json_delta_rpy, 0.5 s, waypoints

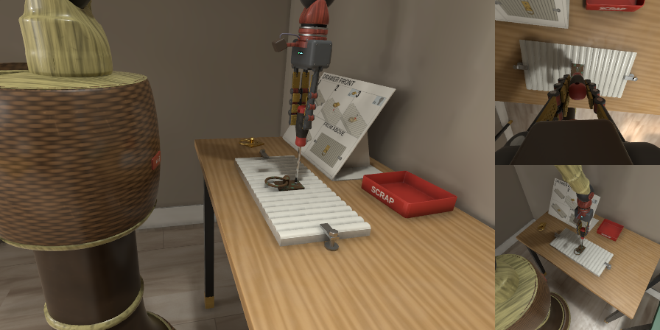R 546 68 182, -1 0 -100, 41 -91 -1, 31. Base. Camera 430 -694 358, -2 93 -37, 100 3 4

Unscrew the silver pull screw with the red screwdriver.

{"arm": {"position": {"x": 2.1, "y": 0.6, "z": -1.6}, "rotation": {"roll": 0.2, "pitch": -0.1, "yaw": 67.2}, "grip": 0.00}, "base": {"forward": 0.0, "left": -0.1, "turn_left": 0.0}}
